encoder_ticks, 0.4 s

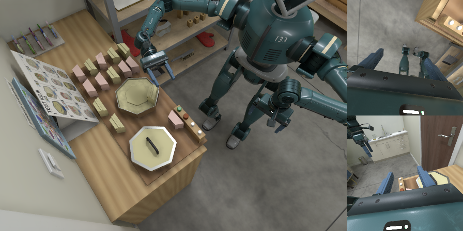R joints 65 69 -63 98 -29 47 107, 512 -202 1103, 32 92 -20, 95 -33 2, 63. L joints 105 53 -85 118 -74 100 -113, 380 201 1075, 0 0 -100, 0 -100 0, 110. Torso joints 396. Base. Camera 915 184 1872, -35 -29 -89, -66 75 2
2785,2834,1332,3168,1716,2578,3263,63,3239,2648,1081,3388,1203,3191,761,110,396,0,0,2048

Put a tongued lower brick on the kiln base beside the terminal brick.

3008,2739,1184,3101,1344,2907,3469,63,3238,2648,1081,3388,1204,3191,760,110,396,0,0,2048
